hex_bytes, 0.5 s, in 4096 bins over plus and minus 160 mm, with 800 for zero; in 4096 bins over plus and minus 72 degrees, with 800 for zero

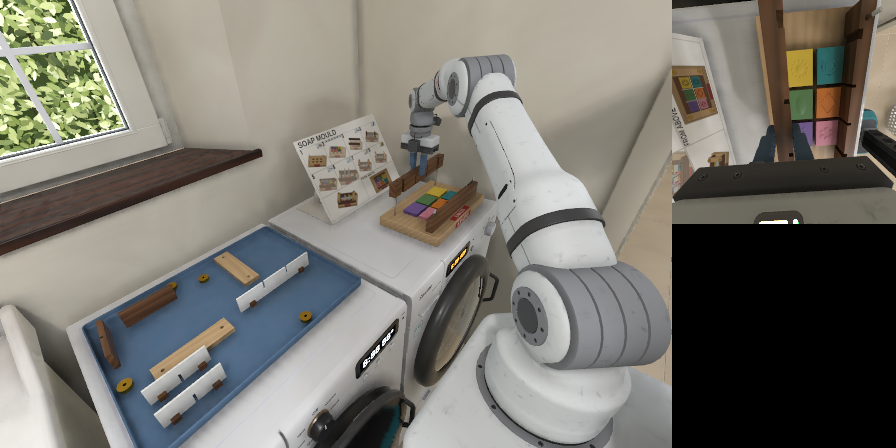R 243 426 955, 0 100 -1, 74 -1 -68, 22. Base. Camera 1424, -4 54 84, 100 7 0

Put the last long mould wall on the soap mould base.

7FE80786F7FF7FF80EFFF800800800
